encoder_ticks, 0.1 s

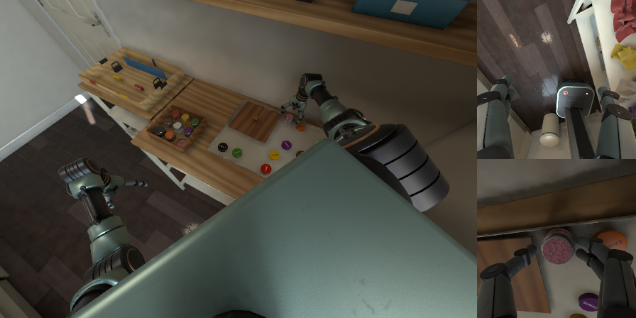R joints 20 49 50 51 -77 130, 460 -643 896, 12 4 -99, -93 -34 -12, 61, tips 0 -40 145, 12 38 146, -12 38 147. L joints 24 0 78 0 -101 90, 544 237 896, 0 0 -100, 0 -100 0, 126, tips 0 75 145, 12 -74 147, -12 -74 147. Torso joints 831. Base. Camera 107 -40 1574, 39 -28 -88, -58 -82 0
2277,2606,2615,2630,1167,3524,61,0,-40,145,12,38,146,-12,38,147,2318,2048,2931,2047,896,3072,126,0,75,145,12,-74,147,-12,-74,147,831,0,0,2048

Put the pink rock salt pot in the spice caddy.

2280,2605,2609,2628,1168,3520,49,0,-32,145,12,30,146,-12,30,147,2319,2048,2930,2047,896,3072,126,0,75,145,12,-74,147,-12,-74,147,831,0,0,2048
